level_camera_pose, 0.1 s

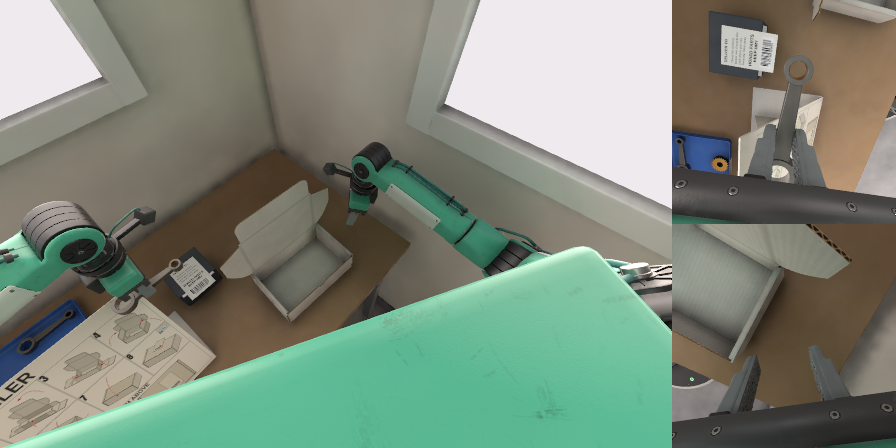R 45 687 488, -18 98 2, 10 0 99, 51. L -378 555 215, -3 100 2, 73 4 -68, 17. Base. Camera 1654, 0 84 55, 100 0 0
R511672372482598502510500599051 L405639304497600502573504432017 B500500500

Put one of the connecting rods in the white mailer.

L420644306497600503573504432000
